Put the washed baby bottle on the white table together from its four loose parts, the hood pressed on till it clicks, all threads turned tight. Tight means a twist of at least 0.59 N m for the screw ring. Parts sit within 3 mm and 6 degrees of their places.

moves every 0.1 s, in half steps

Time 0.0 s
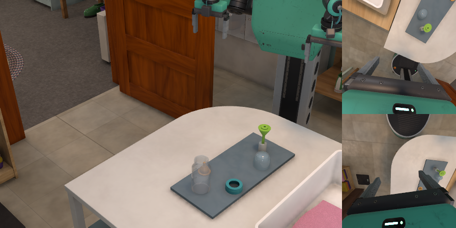C533 R533679654500600500587500450110e480638730 L625683595501600500413501550110e716641595

R501498502 L501498502
B504500496
B515500487
B528499476
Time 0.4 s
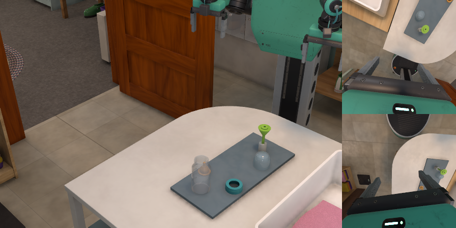C533 R531678654499600500586500449110e479638730 L622682593500600500414500551110e712641591

B539499467
B545499461
B547498460
B541498465
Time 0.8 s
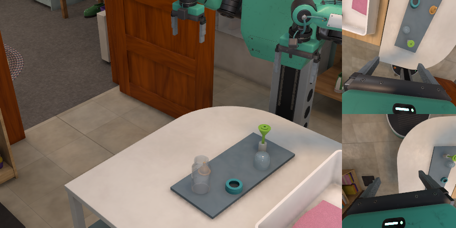C533 R510679649500600500579500439110e470638732 L593683577501600501421501561110e687642568

B531499473
B517500484
hold
hold
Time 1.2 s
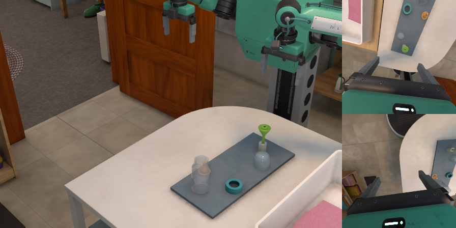C533 R504679649500600500576500435110e466638734 L584683574501600500424501565110e674641558

hold
hold
hold
hold
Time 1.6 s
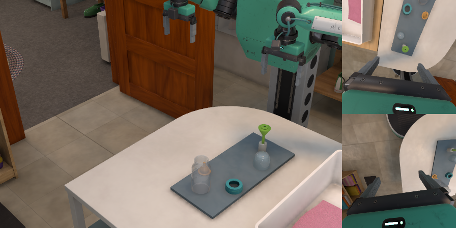C533 R504679649500600500576500435110e466638733 L584683574501600500424501565110e674641558

hold
hold
hold
hold
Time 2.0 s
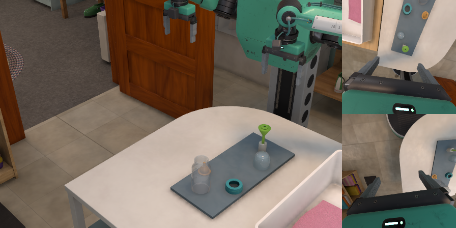C533 R505679649500600500576500436110e466638733 L584683575501600500424501564110e674641558

L496522507500500500460
L490548514500500500460
L486570521500500500460
L483582525499500502460
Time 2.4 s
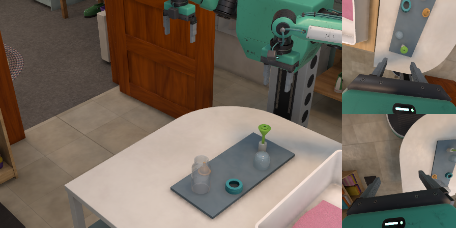C533 R505679649500600500576500436110e466638733 L582694578501600500424501565055e672645557

L481590524e476526488
L483590525e472526489
L486584523e472528489
L487572519e474528489
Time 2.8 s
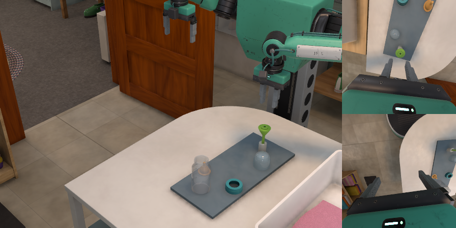C533 R505679649500600500576500436110e466638733 L578712582501600500424501565036e667650554

L490552514e482524491
L496534509e489514495
L499518504
L501506502
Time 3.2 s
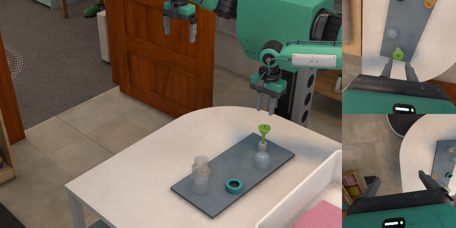C533 R505679649500600500576500436110e466638733 L577720584500600500424500565036e664654553

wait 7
L501498502
hold
hold
L505520503
L507546504
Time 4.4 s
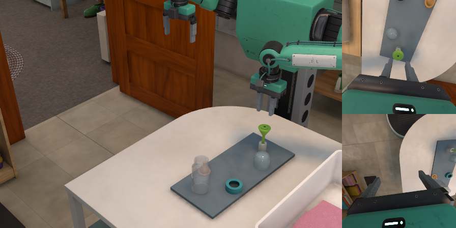C533 R505679649500600500576500436110e466638733 L577722584500600500424500565036e664655553

L507560504
L505562503
L503548503
L501530502499500502500
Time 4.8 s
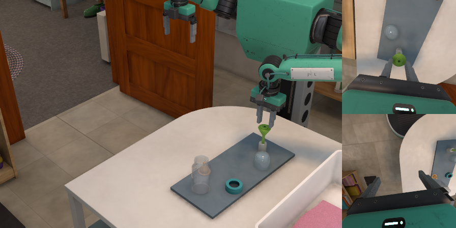C533 R505679649500600500576500436110e466638733 L578735585500600500424500565036e663661552

L501514502
L502508501
hold
hold
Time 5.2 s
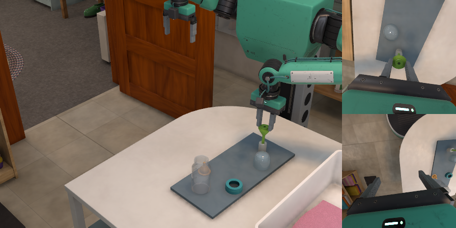C533 R505679649500600500576500436110e466638733 L578737585500600500424500565036e663662552

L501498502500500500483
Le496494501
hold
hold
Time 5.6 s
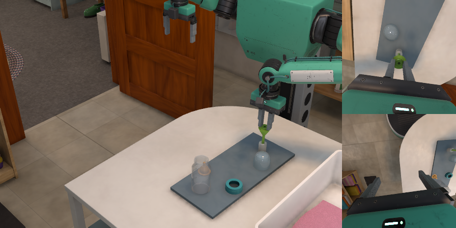C533 R505679649500600500576500436110e466638733 L578737585500600500424500565023e663661552

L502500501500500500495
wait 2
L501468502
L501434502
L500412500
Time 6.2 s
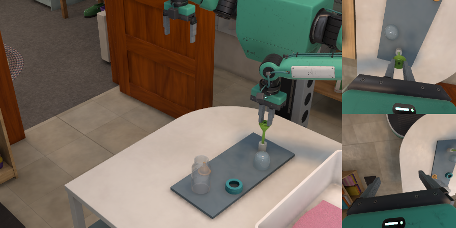C533 R505679649500600500576500436110e466638733 L578730585500600500424500565023e664659552

L493410494e502458509
L468422473
L440444451
L424456437
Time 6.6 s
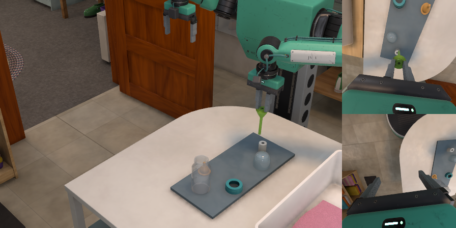C533 R505678649500600500576500436110e466638733 L574715580500600500424500565022e660652554

L418464433e435486502
L417466431e431486505
L419468431e428494506
L419472431e423498509
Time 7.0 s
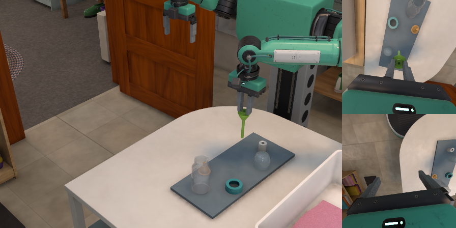C533 R505679649500600500576500436110e466638733 L554707563501600501424500565022e646649554

L415474428e416498513
L415476428e413502516
L417480431e408504521
L417484431e402508528
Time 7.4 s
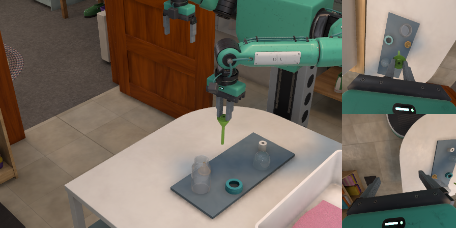C533 R505679649500600500576500436110e466638733 L535702548501600501424500565022e628649558

L422490434e400514534
L440500447e415516531
L460508465
L480506480
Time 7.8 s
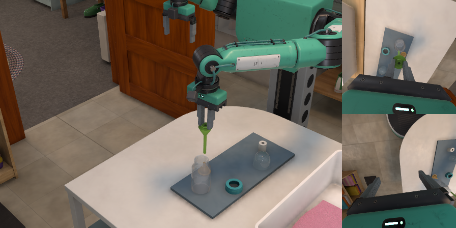C533 R504679649500600500576500436110e466638734 L522702536501600500424500565022e611651564

L496506493499500502500
hold
hold
L502498501
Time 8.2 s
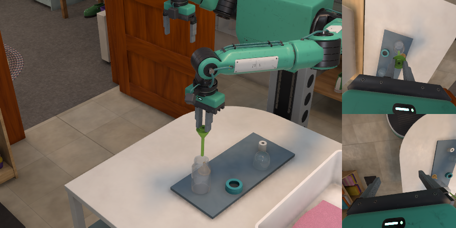C533 R505679649500600500576500436110e466638734 L521703535500600500424500565022e610652564

hold
hold
hold
hold
L500522500
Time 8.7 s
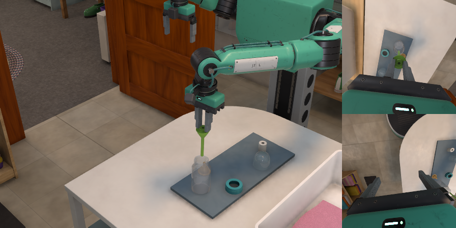C533 R505679649500600500576500436110e466638734 L521703535500600500424500565022e610652564

L499550498
L499576498
L500586500e493542494
L502584501e493538496
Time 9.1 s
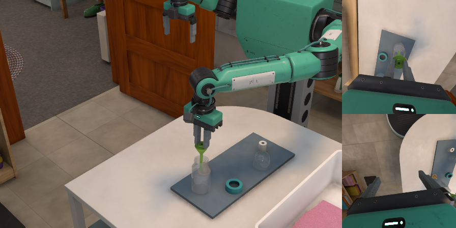C533 R505679649500600500576500436110e466638734 L520720535500600500424500565022e609659563

L504572501
L504554501
L502532501
L501516502
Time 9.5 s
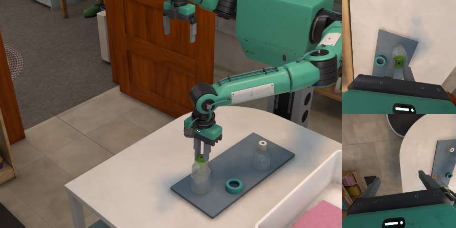C533 R505679649500600500576500436110e466638734 L520730535500600500424500565022e609665562

L501506502498500499500
L502502501
L504500501500500500514
hold
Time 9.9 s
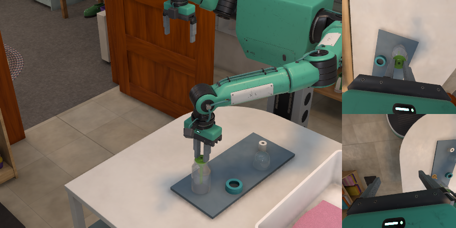C533 R505679649500600500576500436110e466638734 L520731535500600500424500565024e609666562

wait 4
L502498501
hold
hold
L504478509500494500512
L507464522500486500500
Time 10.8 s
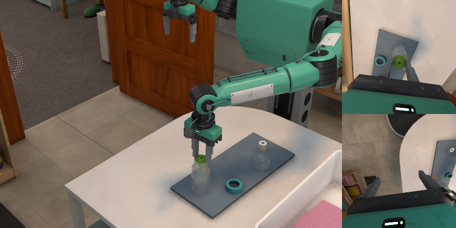C533 R505679649500600500576500436110e466638734 L520731535500600500423500564038e609665562

L512478549500476500500
L517512571500470500500e521492491
L518540573502466501500e519504491
L515558568502464501500e512516493
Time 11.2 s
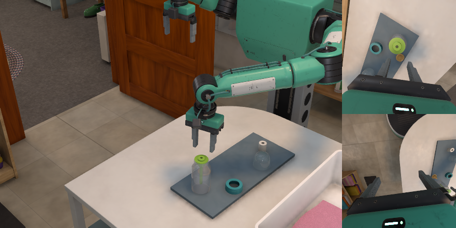C533 R505679649500600500576500436110e466638734 L523731548500600500411500546048e614663560

L513572553502466501500e503528495
L510572540502468501500
L508560523500476500500
L504540509500484500500
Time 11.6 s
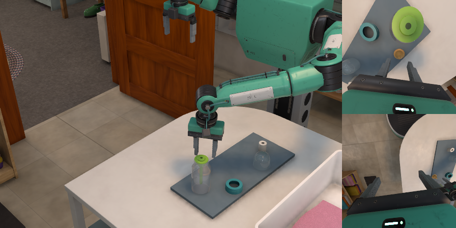C533 R505679649500600500576500436110e466638734 L525746557500600500403500524048e615668559

L501522504
L501508502
hold
hold
